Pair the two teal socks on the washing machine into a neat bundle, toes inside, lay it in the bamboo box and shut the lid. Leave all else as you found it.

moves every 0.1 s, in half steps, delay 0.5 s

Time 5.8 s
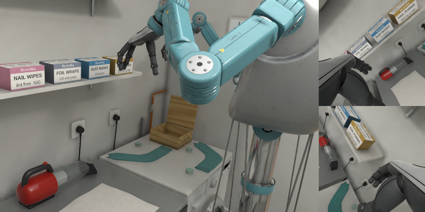C517 R524545602500600500401500515051t515514624i521580626m504580625e599545593 L492540476500600500590500457096t515512623i521394624m504394625e530530406

R500542500e501540503 L500540500e500542500
R500540500e501540503 L500540500e500540500
R500540500e501540503 L500542500e500540500
R500538500e501540504 L500540500e498540499
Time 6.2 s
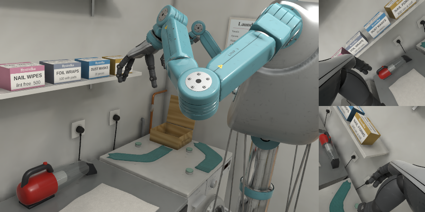C517 R524556602500600500401500515051t515514624i521580626m504580625e600553594 L492551476500600500590500457096t515512623i521394624m504394625e531539405

R500540500e501540504 L500540500e498540499
R500544500e501542503 L500542500e500542500
R500542500e501542503 L500542500e500542500
R500542500e501542503 L500542500e500542500
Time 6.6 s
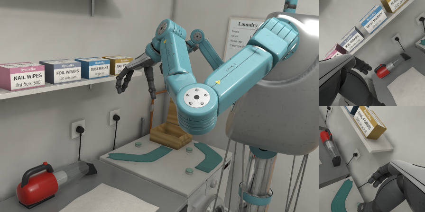C517 R524565602500600500401500515051t515514624i521580626m504580625e601562594 L492560476500600500590500457096t515512623i521394624m504394625e531548405

R500542500e499542502 L500542500e498540499
R500544500e501544503 L500544500e500542500
R500542500e501542503 L500542500e500542500
R500542500e501540503 L498540499e500540500
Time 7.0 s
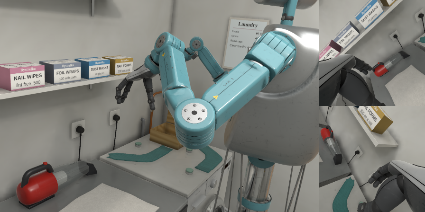C517 R524574602500600500401500515051t515514624i521580626m504580625e601571595 L492569476500600500590500457096t515512623i521394624m504394625e531557405

R500540500e501540503 L500540500e498540499
R500540500e499540504 L500542500e498540499
R499540502e499542504 L500540500e498540499
R499540502e499542504 L500540500e497540501
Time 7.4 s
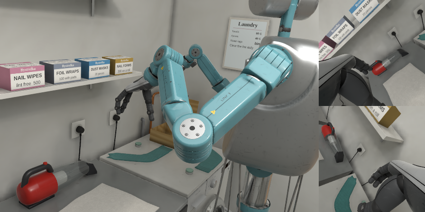C517 R524583602500600500401500515051t515514624i521580626m504580625e601580595 L492578476500600500590500457096t515512623i521394624m504394625e531566405

R500544500e501542503 L500542500e498542499
R500544500e501542503 L500542500e498542499
R500540500e499542504 L500540500e498540499
R500540500e499542504 L500542500e498542499
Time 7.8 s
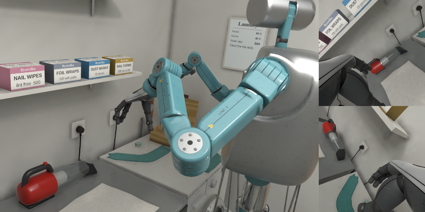C517 R524592602500600500401500515051t515514624i521580626m504580625e601589596 L492587476500600500590500457096t515512623i521394624m504394625e530575405

R500542500e499542504 L500542500e498542499
R500544500e499542504 L500544500e498542499
R500542500e499544504 L500544500e498542499
R498542499e499544504 L500544500e498542499
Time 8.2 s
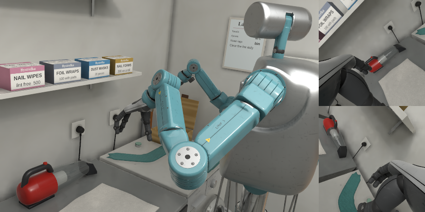C517 R524601602500600500401500515051t515514624i521580626m504580625e602598597 L492596476500600500590500457096t515512623i521394624m504394625e530584405

R498542499e499542504 L499542502e496542501
R500542500e501542504 L499540502501500498500e496540501
R502540501e501542504 L500540500e496540499
R500542500e498542506 L500540500e496540499
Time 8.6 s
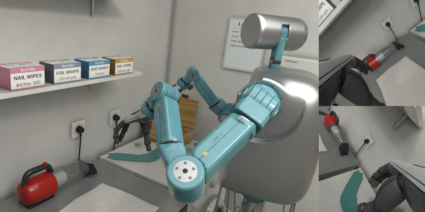C517 R524610602500600500401500515051t515514624i521580626m504580625e601607597 L492605476500600500590500457096t515512623i521394624m504394625e530593404

R500542500e498542506 L500540500e496542499
R500542500e498542506 L498542499e496542499
R500540500e498542506 L500542500e496542499
R500540500e498542506 L500542500e496540499
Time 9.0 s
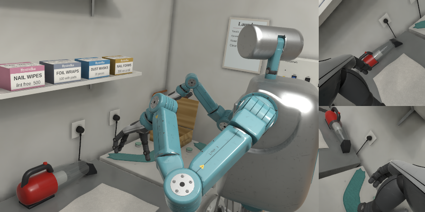C517 R524619602500600500401500515051t515514624i521580626m504580625e601616598 L492614476501600500590499457096t515512623i521394624m504394625e529601404

R500540500e500542506 L500540500e496538499
R500538500e497540508 L500536500e494538498
R500532500e495538509 L500530500e491536501
R500524500e494532511 L500524500e491530501
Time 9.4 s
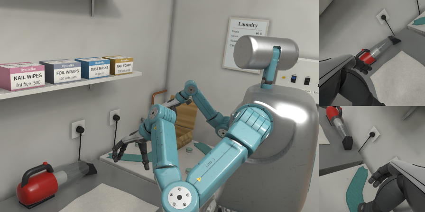C517 R524628602500600500401500515051t515514624i521580626m504580625e601626599 L491623476501600500590499457096t515512623i521394624m504394625e528610404

R500516500e497520508 L500518500e494520498
R500510500e500510506 L500512500e499510497
hold
hold
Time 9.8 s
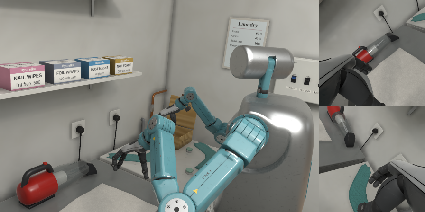C517 R524636602500600500401500515051t515514624i521580626m504580625e601635601 L492631476501600500590500457096t515512623i521394624m504394625e527619404

L500500500
hold
hold
R500504500 L500502500
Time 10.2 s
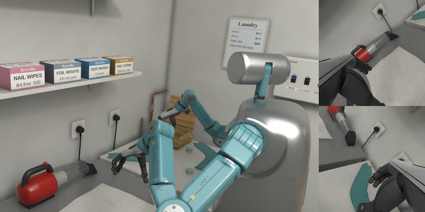C517 R524639602500600501401500515051t515514624i521580626m504580625e600639603 L492634476501600500590500457096t515512623i521394624m504394625e526623404

R500512500e506508508 L500512500e499508497
R500530500e507522517 L500530500e498522495
R500546500e508534520 L499546502e496534494
R497552501e508540518 L497552501e498538493
R500550500e509538516 L498550499e499536491
R502542501e505536517 L501544498e496534492
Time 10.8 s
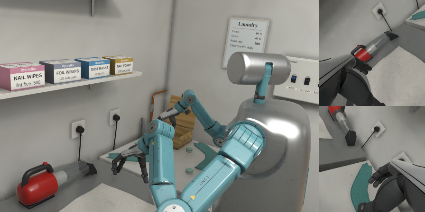C517 R524639602500600500401500515051t515514624i521580626m504580625e600639603 L492634476501600500590500457096t515512623i521394624m504394625e526623404

R500536500e500534519 L500536500e490524492
R500522500e495526520 L497524501e483516494
Re498508516
hold
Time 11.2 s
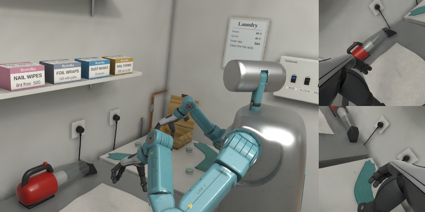C517 R523649602500600500401500515051t515514624i521580626m504580625e602646606 L491644476501600500590499457096t515512623i521394624m504394625e525630402

R501498498
hold
hold
R481504506500492500500
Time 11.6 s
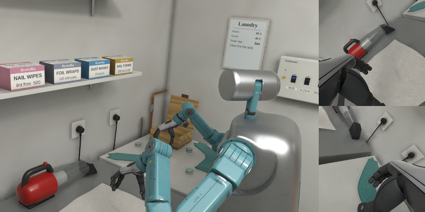C517 R524656602500600500401500515051t515514624i521580626m504580625e602653610 L491651476501600500590499457096t515512623i521394624m504394625e523635401

R458504511500484500500
R433508516500478500500
R414512520497472501500
R407518522499472502500
